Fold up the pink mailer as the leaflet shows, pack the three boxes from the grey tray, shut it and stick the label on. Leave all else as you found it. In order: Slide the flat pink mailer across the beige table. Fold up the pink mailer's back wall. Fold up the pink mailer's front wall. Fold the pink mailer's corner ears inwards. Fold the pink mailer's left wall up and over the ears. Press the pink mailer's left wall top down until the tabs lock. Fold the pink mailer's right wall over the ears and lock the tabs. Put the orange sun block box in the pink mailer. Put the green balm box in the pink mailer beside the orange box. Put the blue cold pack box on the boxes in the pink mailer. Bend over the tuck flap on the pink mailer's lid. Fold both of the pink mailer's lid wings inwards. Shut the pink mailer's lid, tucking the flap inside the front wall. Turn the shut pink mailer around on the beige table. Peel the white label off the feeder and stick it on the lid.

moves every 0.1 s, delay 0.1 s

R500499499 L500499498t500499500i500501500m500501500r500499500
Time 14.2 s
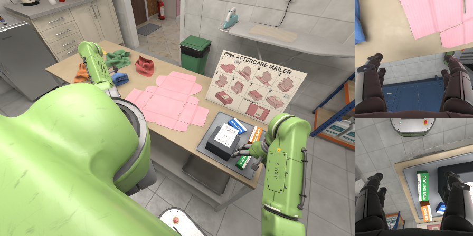C551 R576646309500600500429500570126t518426647i518574647m482574647r482426647e555605237 L404647413500600500571500430126t518574647i518426647m482426647r482574647e439596345 E545551

R511499499500497496500t500505500i500495500m500495500r500505500 L496498501501503504500t500495500i500505500m500505500r500495500
R527499500501492490500e503506503 L488498505502508510500i500505500m500505500r500495500e502501501
R548497500501485482500t500504500i500496500m500496500r500504500 L480495511503514519500t500496500i500505500m500505500r500495500
R567493501500480475500t500503500i500496500m500496500r500504500 L473491517504519527500t500497500i500504500m500504500r500496500
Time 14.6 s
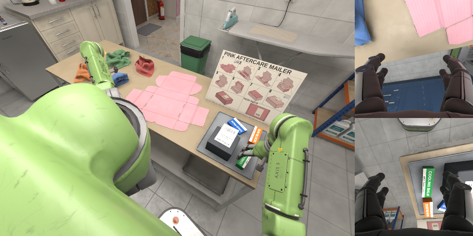C551 R588646309514599501422510561121t518431647i518569647m482569647r482432647e556606238 L399646416486599503562511423121t518569647i518432647m482432647r482568647e441597345 E545551

R576488500497477471500t500503500i500496500m500496500r500504500 L472484522505522531500t500497500i500505500m500505500r500495500
R576482498495477469500t500503500i500496500m500496500r500504500 L474478524505522533500t500497500i500504500m500504500r500496500
R573475497492477468500t500503500i500496500m500496500r500504500 L479470527504522534500t500497500i500504500m500504500r500496500
R569470496489478468500t500503500i500496500m500496500r500504500 L485463528504522534500t500497500i500504500m500504500r500496500
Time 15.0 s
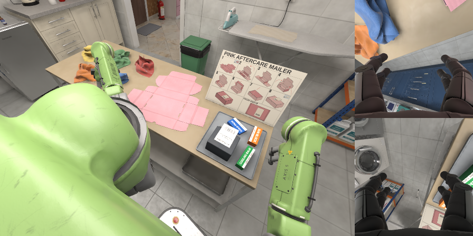C551 R620639310552585506418548531112t518435647i518563647m482563647r482437647e559609238 L387637427447582519523536410111t518565647i518437647m482437647r482563647e447603345 E545551

R564465495486479468500t500503500i500496500m500496500r500504500 L492457529504522534500t500497500i500504500m500504500r500496500
R559462493484481468500t500503500i500496500m500496500r500504500 L499453529503522535500t500497500i500504500m500504500r500496500
R552459493482482469500t500503500i500496500m500496500r500504500 L507448528503521536500t500497500i500504500m500504500r500496500
R547457493480484469500t500503500i500496500m500496500r500504500 L515445527503521536500t500496500i500504500m500504500r500496500
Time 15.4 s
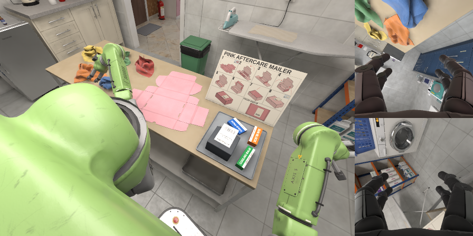C551 R646622308582557508444582494103t518439647i518558647m482558647r482442647e561611237 L385617441424548543475539411102t518560647i518442647m482442647r482558647e454609343 E545551

R541455494478485470500t500503500i500496500m500496500r500504500e504502496 L525444525503520536500t500496500i500504500m500504500r500496500
R536453494477487470500t500503500i500496500m500496500r500504500e504500495 L533442522503519536500t500496500i500504500m500504500r500496500
R530454494476489471500t500504500i500496500m500496500r500504500 L542442519503518536500t500497500i500504500m500504500r500496500
R524456495474490471500t500504500i500496500m500496500r500504500 L549443516503518537500t500497500i500504500m500504500r500496500
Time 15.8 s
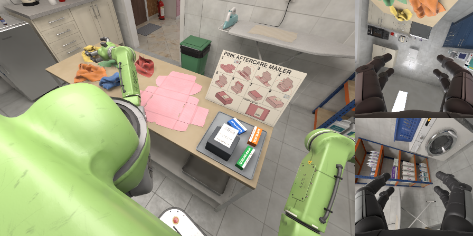C551 R661605306596526512480590461095t518443647i518554647m482554647r482446647e563611236 L395596451423512563440521423094t518556647i518446647m482446647r482554647e459614341 E545551

R518456497473492471500t500504500i500496500m500496500r500504500 L557446511503517538500t500497500i500505500m500505500r500495500
R514458498473494472500t500503500i500496500m500496500r500504500 L564448507503517538500t500496500i500505500m500505500r500495500
R509460500472495473500t500503500i500496500m500496500r500504500 L571452502504516537500t500496500i500505500m500505500r500495500
R506462500472496473500t500504500i500496500m500496500r500504500 L577456497505517537500t500496500i500505500m500505500r500495500
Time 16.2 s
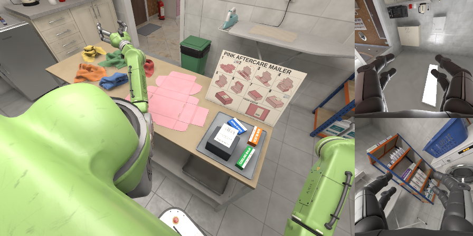C551 R669586306598493518518568429086t518448647i518549647m482550647r482450647e564612234 L421572456445474579421485440084t518552647i518452647m482452647r482548647e465619337 E545551

R502470501476497477500t500504500i500496500m500496500r500504500 L571466493506515531500t500496500i500505500m500505500r500495500
R500480501483499483500t500504500i500496500m500496500r500504500 L554477490506512521500t500496500i500505500m500505500r500495500
R498486501488500488500t500503500i500496500m500496500r500504500 L543485489505510515500t500496500i500505500m500505500r500495500
R498488501489500490500t500503500i500495500m500496500r500504500 L538486489504510513500t500496500i500505500m500505500r500495500
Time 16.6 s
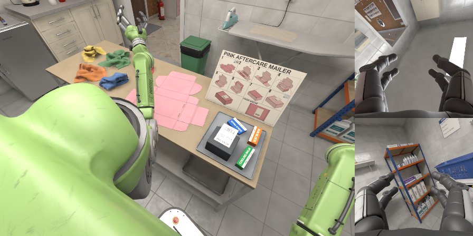C551 R669574307592472527536534413076t518452647i518545647m482545647r482455647e565613232 L448560455475453584422458453073t518547647i518457647m482458647r482542647e469624333 E545551

R498489500489499490500t500503500i500495500m500495500r500505500 L538487490504509512500t500496500i500505500m500505500r500495500
R499490500490499490500t500504500i500495500m500495500r500505500 L537488489504509512500t500495500i500505500m500505500r500495500
R499492500491500491500t500504500i500495500m500495500r500505500 L533490488504508511500t500495500i500505500m500505500r500495500
R498493500492501492500t500504500i500495500m500495500r500505500 L529492486504507510500t500495500i500505500m500505500r500495500
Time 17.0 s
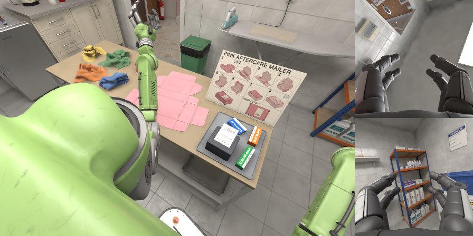C551 R669570309587464532539514409067t518457647i518539647m482540647r482460647e566613231 L465556451494446584425447460062t518541647i518463647m482463647r482537647e471624330 E545551

R498493500492500493500t500505500i500495500m500495500r500505500 L527494486503506509500t500495500i500505500m500505500r500495500
R498494501492500493500t500505500i500495500m500495500r500505500 L527495487503506509500t500495500i500505500m500505500r500495500
R497494501492500493500t500505500i500495500m500495500r500505500 L527494487503506509500t500495500i500505500m500505500r500495500
R497494501492501493500t500505500i500494500m500495500r500505500 L528494488503506509500t500495500i500505500m500505500r500495500
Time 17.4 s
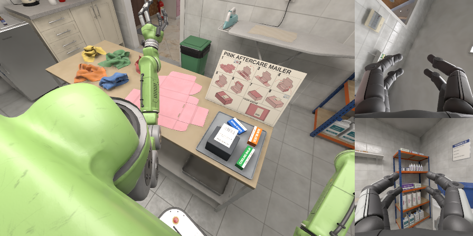C551 R667567310583458537539497408054t518463647i518533647m482533647r482467647e566614231 L479553446511442581430438465049t518534647i518470647m482470647r482530647e473623325 E545551

R497493501491500491500t500505500i500494500m500494500r500506500 L533494484504507511500t500495500i500505500m500505500r500495500
R492489507485496483500t500505500i500494500m500494500r500506500 L554497472508510521500t500495500i500505500m500505500r500495500
R487488511479492477500t500506500i500494500m500494500r500506500 L571501461510512529500t500494500i500505500m500505500r500495500
R485495511479491479500t500506500i500494500m500494500r500506500 L566505461510510529500t500494500i500505500m500505500r500495500e506493482
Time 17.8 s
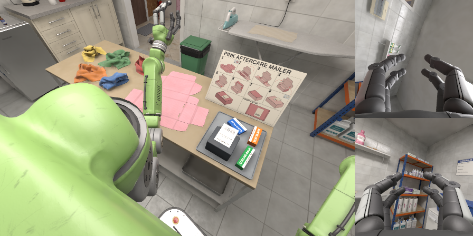C551 R664563314570450550539468414040t518470647i518526647m482526647r482473647e569620230 L501553435537442572446423466036t518528647i518476647m482476647r482524647e476623320 E545551

R486502509482492483500t500506500i500494500m500494500r500506500e508523501 L552508466509508525500t500494500i500505500m500505500r500495500e504491484
R485503508483493484500t500506500i500494500m500494500r500506500 L544510469509506523500t500494500i500505500m500505500r500495500
R479506509478493477500t500506500i500494500m500494500r500506500 L547517464511507527500t500494500i500505500m500505500r500495500
R479512507475495473500t500506500i500494500m500494500r500506500 L554525457513508533500t500494500i500505500m500505500r500494500
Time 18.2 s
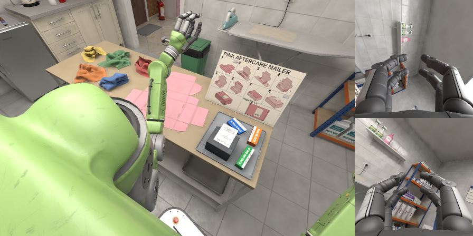C551 R657565319552451570534437431025t518478647i518519647m482519647r482481647e570626228 L523559421564452560473413459022t518520647i518481647m482481647r482519647e477622314 E545551

R485520506473498473500t500506500i500494500m500494500r500506500 L555533452515508536500t500494500i500505500m500506500r500494500
R489523504473501473500t500506500i500494500m500494500r500506500 L550538451516509537500t500494500i500506500m500506500r500494500
R492527501473502472500t500506500i500494500m500494500r500506500 L541543452516509537500t500494500i500506500m500506500r500494500
R494530499473503472500t500506500i500494500m500494500r500506500 L533545453515509537500t500494500i500506500m500506500r500494500
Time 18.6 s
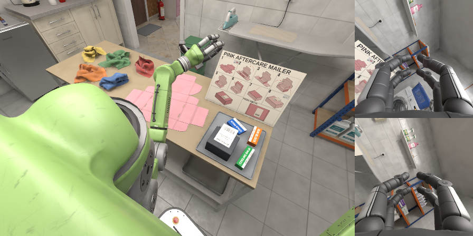C551 R651575322535465587502407462010t518485647i518512647m482512647r482487647e571628226 L545576401588481544513420441008t518512647i518488647m482488647r482512647e479625306 E545551

R495533497473502472500t500506499i500494499m500494499r500506499 L523548456515509537500t500494500i500506500m500506500r500494500
R496535495472501472500t500506499i500494499m500494499r500506499 L515549459516509536500t500494500i500506500m500506500r500494500
R498538491472500473500t500505500m500495500r500505500 L506550462516509536500t500496499i500505498m500505498r500495498
R500541488472499474500t500504500 L498549464516509537500t500486493i500520489m500520489r500479489
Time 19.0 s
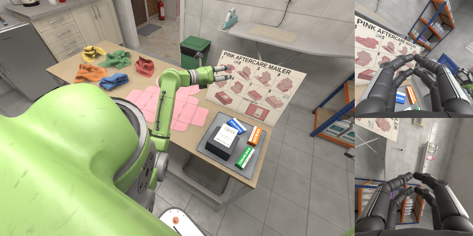C551 R649589321528486595466406496000t518492646i518506647m482507647r482493647e572629224 L553595385592516535538446425000t518506647i518493647m482493647r482507647e480626300 E545551

R502543484471498474500t500502499i500496498m500496498r500504498 L490546467515510537500i500519490m500519490r500481490
R503543481471497474500t500504498i500492497m500492496r500508496 L483543470515509536500t500495498i500508497m500508497r500492497
R504544476471496475500 L480533476512507531500t500497499i500505498m500505498r500495498
R505545472470495476500 L482522482509506524500t500498499i500505498
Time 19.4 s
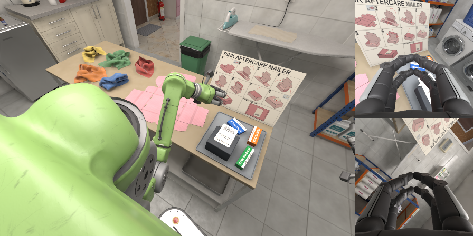C551 R650609314525516595433432529000t518493647i518505647m482506647r482494647e572630221 L547616372578553533546487412000t518505647i518494647m482494647r482506647e479626293 E545551

R506545467469494477500 L488511490505504514500t500497498
R507545462468493478500i500494497m500493497r500506497 Lt500497498i500505498
R508544456467492480500m500494497 L499500499r500495497
R508541451468491482500i500494498 Lm500505498
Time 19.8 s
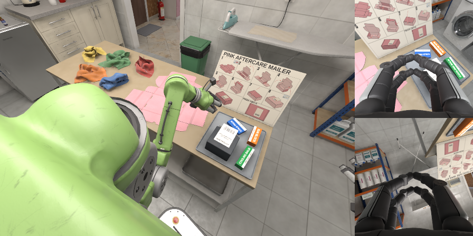C551 R653629298528548583413477543000t518493647i518505647m482506647r482494647e571631219 L543620369569564533543500410000t518506646i518494647m482494647r482506647e479626290 E545551

R505527464478493489500i500495498
R501510485490497496500 Lr500495498
Rt500503499
Re508518504
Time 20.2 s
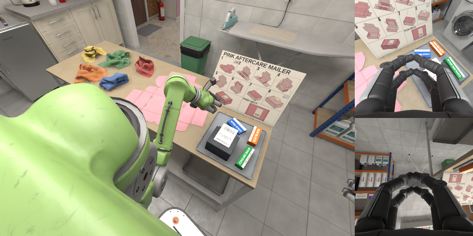C551 R655640286530564570408500539000t518493647i518505647m482506647r482494647e571631217 L543620369569564533543500410000t518506646i518494647m482494647r482506646e479626290 E545551

Rm500495498r500505498 Li500504498m500504498r500495498
Rt500503498 Lt500497499
hold
R499498499 L498499498t500498498r500496498
Lm500504498
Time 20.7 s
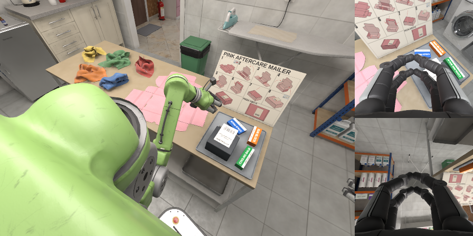C551 R655639286530565570408500539000t518492646i518505647m482506647r482494647e571631217 L543620368569564533543500410000t518506647i518494646m482494646r482506646e479626290 E545551

Ri500496498
hold
Rm500496498r500504498 Lt500497499
Rt500503499 B500502500
B499509502
B497520505
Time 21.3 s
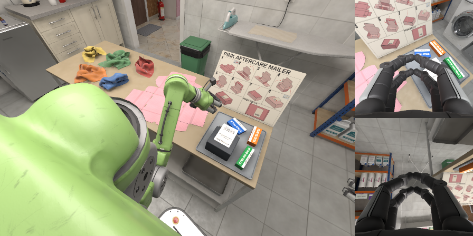C551 R655639286530564570408499539000t518492646i518505646m482506647r482494646e570631218 L543620368569564533543500410000t518507646i518494646m482494646r482506646e478626290 E545551

L497500502500500500500 B495533507
Rm500496498r500504498 B493544509
B492552511
Rt500502499 Lm500503498 B491558513
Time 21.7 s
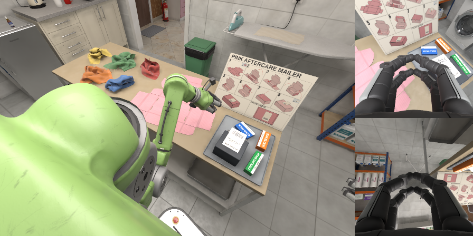C551 R654640287529564571408499539000t518492646i518505646m482506646r482494646e569631218 L542620369569564533543500410000t518507646i518494646m482494646r482506646e477626291 E545551

B490562514
B490562514
B490561514
B491557513
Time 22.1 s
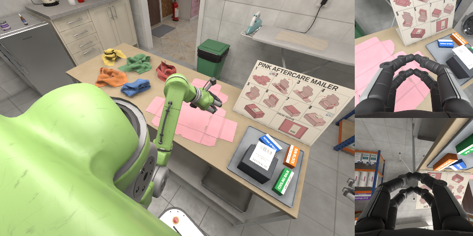C551 R655639286530565570408500539000t518492646i518505646m482506646r482494646e569631219 L543620368569564533543500410000t518507646i518494646m482493646r482506646e476626291 E545551

B492551511
Lt500498499 B494542509
B495531507
B497519504
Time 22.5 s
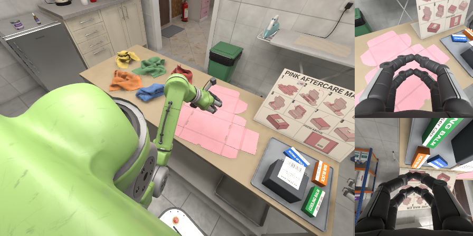C551 R656639286530565570408500539000t518492646i518505646m482506646r482494646e572631217 L544620368569564533543499410000t518507646i518494646m482493646r482506646e479626289 E545551

Rm500497498 B499509502
Rr500503498 B500508502
B500516503
B499529505
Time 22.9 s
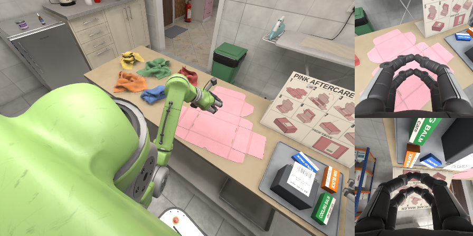C551 R655640287530564571408499539000t518492646i518505646m482507646r482494646e569631219 L543620369569564533543500410000t518507646i518494646m482493646r482506646e477626292 E545551

B498540508
B497550510
B497557511
B497561512
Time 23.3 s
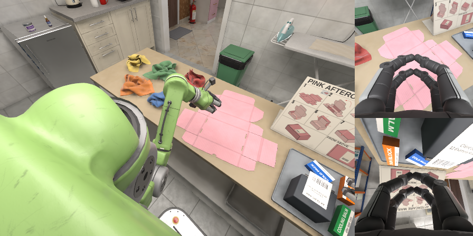C551 R654639287530564570408500539000t518492646i518505646m482506646r482493646e570631218 L542620369569564533544500410000t518507646i518494646m482493646r482506646e478626290 E545551

Ri500497498 B496562512
B496561512
B497558512
B497554511
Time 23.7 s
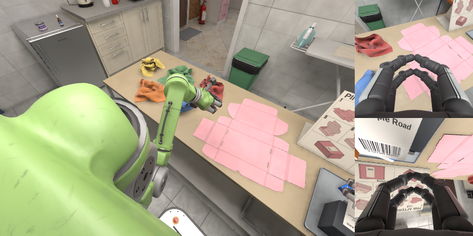C551 R655639286530565570408500539000t518492646i518505646m482506646r482493646e569631219 L543620368569564533543500410000t518507646i518494646m482493646r482506646e477626291 E545551

Lt500497499 B497548509
B498538507
B499527505
Lr500497498 B500515503
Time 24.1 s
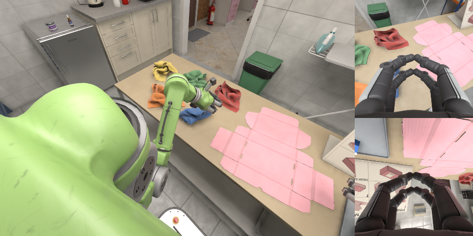C551 R656639286530565570408500539000t518492646i518505646m482506646r482493646e572631216 L544620368569564533543499410000t518507646i518494646m482493646r482506646e480626289 E545551

hold
hold
hold
hold
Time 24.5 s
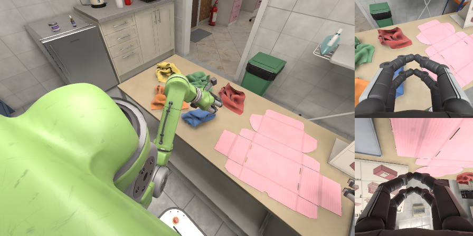C551 R655639286530564570408499539000t518492646i518505646m482506646r482493646e571631217 L544620368569564533543500410000t518507646i518494646m482493646r482506646e479626290 E545551

hold
E499500
Lt500498499 E485500
Li500503499 E457500
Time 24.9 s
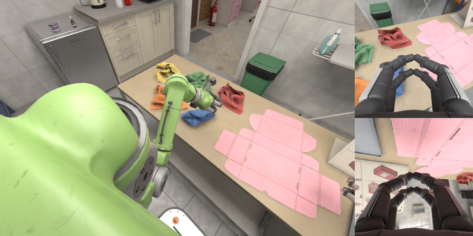C551 R655639287530565570408500539000t518492646i518505646m482506646r482493646e572631217 L543620368569564533544500410000t518507646i518494646m482493646r482506646e479626289 E544551

E422500
E392500
Ri500496499 E374501
E372501
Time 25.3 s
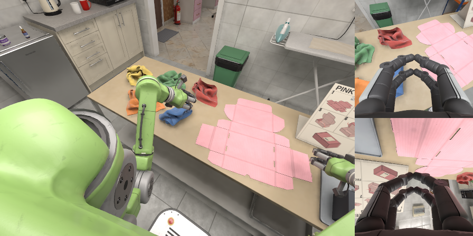C551 R636639325510565576401500514000t518492646i518505646m482506646r482493646e573631236 L507620375558564550565500424000t518507646i518494646m482493646r482506646e465626282 E530551

E387501
Ri500496498 E417500
hold
hold
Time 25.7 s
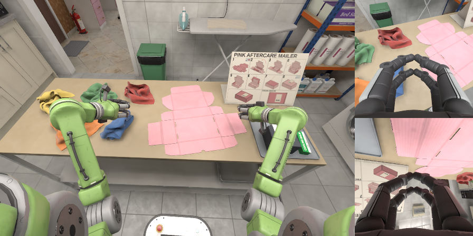C551 R571639380471565571407500462000t518492646i518505646m482506646r482493646e562631272 L434620358525564572595500468000t518507646i518494646m482493646r482506646e445626257 E499552

hold
hold
Lt500497499
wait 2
R499516503 L514516501500496500500
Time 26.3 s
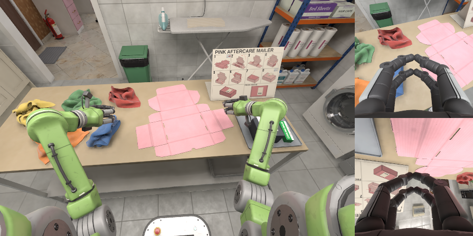C551 R565639383468565569409500458000t518492646i518505646m482506646r482493646e560631274 L429620355522564573596500472000t518507646i518494646m482493646r482506646e444626255 E497552

R498533506 L528532503500491500500
R499541507 L535540504500489500500
R499540507 L534539504501489500500
R498535505 L534539504501490500500
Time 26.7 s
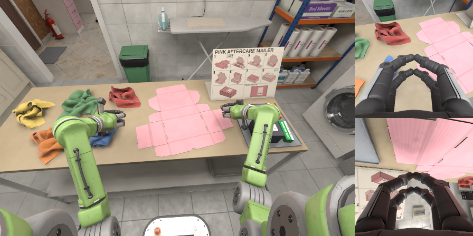C551 R564652386468565569409499458000t518492646i518505646m482506646r482493646e559634273 L440633357513565575599500484000t518507646i518494646m482493646r482506646e450632244 E497552

R498527503 L534540503500490500500
R499520501 L533540503500489500500
R499514499 L533540504501489500500
R500507499 L529537504501491500500
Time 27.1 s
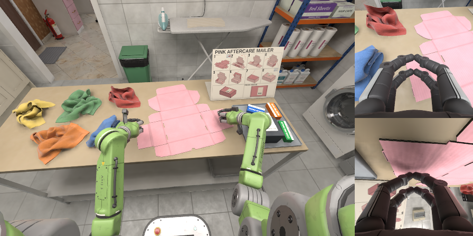C551 R564663388468564569409500458000t518492646i518505646m482506646r482493646e558636272 L454650359500565576600500500000t518507646i518494646m482493646r482506646e451635239 E497552

R500503499 L524534502501493500500
R500502499t500515492i500479488m500479488r500521488 L514527501500496500500
Rt500527483i500463473m500463473r500537473 L506520500
Rt500532477i500456462m500456463r500544463 L501510500500500499500
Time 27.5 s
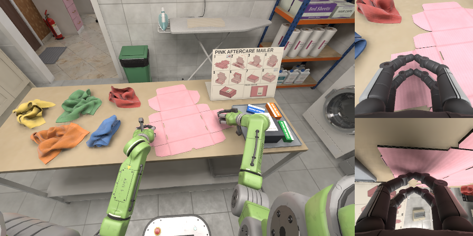C551 R564664388468564570409500458000t518493646i518504646m482506645r482494645e558636273 L462662361493564576600501508000t518507646i518494646m482493646r482506646e450637239 E497552

L500503499
R500501499500500499500t500531478
Rm500457464r500543464
hold
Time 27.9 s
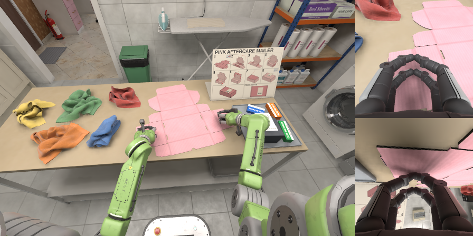C551 R564664388468564570409500458000t518495645i518504645m482504644r482496644e558636273 L462664361494564577600500508000t518507646i518494646m482493645r482506645e450637239 E497552

R500502498m500456464r500544464 L499503498
R499502490i500456463 L497504493499504500500m500503499
R497503481499499500500t500532478 L495505488499508500500t500498499
R496503474498497499500t500529480i500459467m500459467r500541467 L492506483499512500500r500497499
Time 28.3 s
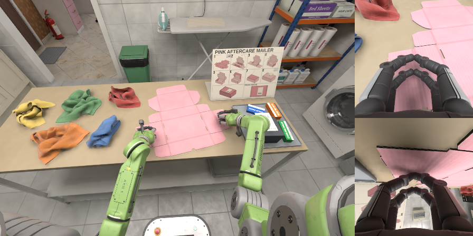C551 R563664384468564570409501458000t518495645i518503645m482504645r482496645e557637269 L461664359498564577600500503000t518507646i518494646m482494645r482506645e450637236 E497552

R494503472497496499500t500523485i500466475m500466475r500534475 L491506481499516500500
R493503472497495499500t500517490i500474483m500473483r500526483 L490506481498518501500r500497499
R494503474497495499500t500510494i500483491m500482490r500517490 L491506483498519501500
R494503476497494499500t500503498i500493497m500492496r500508496 L492505484498519501500
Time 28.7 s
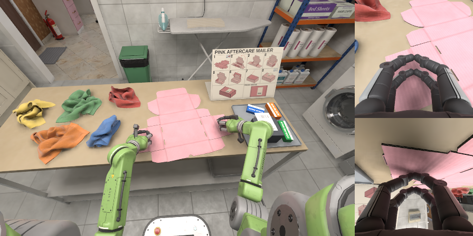C551 R561664374465567566412501452000t518493645i518503645m482505645r482495645e555638263 L458664353517564575598500478000t518507646i518494646m482494645r482506645e451636230 E497552

R494503477497493499500t500499499i500500499m500499499r500502499 L493505485499519500500m500502499
R494504477496493499500t500513493i500483490m500481489r500520489 L493505485499520500500
R495503477496494498500t501527484i500467475m500464473r500536473 L493505486498520501500
R495503478497494498500t501533477i500459464m500457462r500543462 L493505486498520501500r500498499
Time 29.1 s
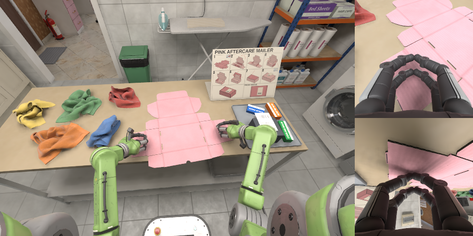C551 R559664365461569560416501445000t518492645i518503644m482505645r482495645e554638259 L457664348534564569590500456000t518507646i518494646m482493645r482506645e453636231 E497552

R495503478497493499500t501532478i500459465m500457463r500543463 L494505486499520501500
R495503479497493499500t501496502i500504503m500503502r500497502 L494505486499519500500
R495503480497493498500t501499502i500503503m500501502r500499502 L494505487498520500500
R495503481496493498500r500500502 L494505488498520501500
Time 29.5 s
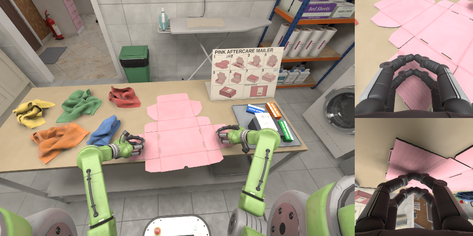C551 R557664356457572554423502437000t518491646i518503645m482507646r482493646e552638254 L455664342553565555572500430000t518507646i518494646m482493645r482506645e452636239 E497552

R495504481496493498500t501503500m500498500 L495505488499520501500i500504498
R495504481497493498500t501505500i500501501 L495505487499520501500
R494505480497492498500t501509496i500489495m500487494r500514494 L495505487498520501500
R494505480496492499500t501523487i500471481m500469480r500532479 L495505487498520501500e488498520
